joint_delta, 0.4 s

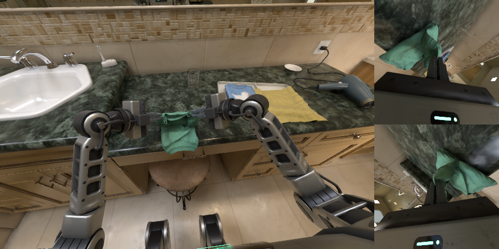R joints 18 26 -20 119 -129 67 99, 475 -76 97, 54 66 -53, -62 -12 -78, 4. L joints 11 3 -9 123 -145 81 90, 468 63 98, 59 -61 -53, 62 -7 78, 3. Torso joints 316. Base. Head -6 48. Camera 118 -8 432, 67 -7 -74, -10 -99 0

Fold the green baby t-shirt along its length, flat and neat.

R494501500503498496498499 L492501500505500493496499 B500500500
